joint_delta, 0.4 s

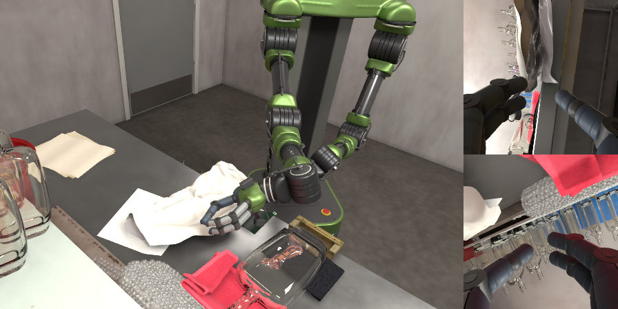R joints 6 58 43 -69 -99 -2, 802 -517 857, 47 -85 -24, 87 39 30, 15, tips 0 -17 145, 12 16 146, -12 16 146. L joints -41 21 86 25 -56 -29, 565 -321 754, 42 -90 10, 4 -10 -99, 30, tips 0 24 146, 12 -23 147, -12 -23 147. Torso joints 335. Camera 1350 -570 1403, -83 13 -55, 11 99 7

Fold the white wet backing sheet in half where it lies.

R502527415510524552501t500500500i500500500m500500500 L500500500500500499499t500500500i500500500m500500500
